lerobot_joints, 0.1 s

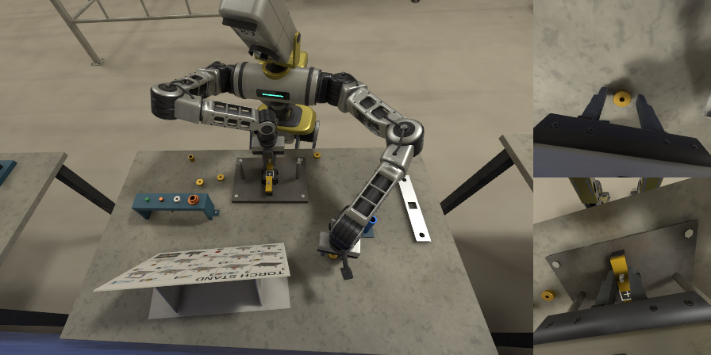R joints 113 9 -104 123 -75 70 -83, 259 13 60, 0 0 -100, -20 98 0, 21. L joints 103 40 -119 73 -74 74 30, 541 285 16, 0 0 -100, 3 -100 0, 51. Torso joints 349. Base. Camera 781 183 800, -51 -19 -84, -24 97 -7
{"right_j1.pos": 113.1, "right_j2.pos": 9.0, "right_j3.pos": -104.4, "right_j4.pos": 122.8, "right_j5.pos": -75.5, "right_j6.pos": 69.5, "right_j7.pos": -83.4, "right_grip.pos": 19, "left_j1.pos": 103.3, "left_j2.pos": 39.6, "left_j3.pos": -119.1, "left_j4.pos": 72.6, "left_j5.pos": -73.8, "left_j6.pos": 74.0, "left_j7.pos": 29.6, "left_grip.pos": 47, "t1.pos": 349.3, "forward.pos": 0.0, "left.pos": 0.0, "turn_left.pos": 0.0}

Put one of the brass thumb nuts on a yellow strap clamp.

{"right_j1.pos": 113.1, "right_j2.pos": 8.9, "right_j3.pos": -104.5, "right_j4.pos": 122.7, "right_j5.pos": -75.5, "right_j6.pos": 69.5, "right_j7.pos": -83.3, "right_grip.pos": 10, "left_j1.pos": 103.3, "left_j2.pos": 39.6, "left_j3.pos": -119.1, "left_j4.pos": 72.6, "left_j5.pos": -73.8, "left_j6.pos": 74.0, "left_j7.pos": 29.6, "left_grip.pos": 10, "t1.pos": 349.1, "forward.pos": 0.0, "left.pos": 0.0, "turn_left.pos": 0.0}
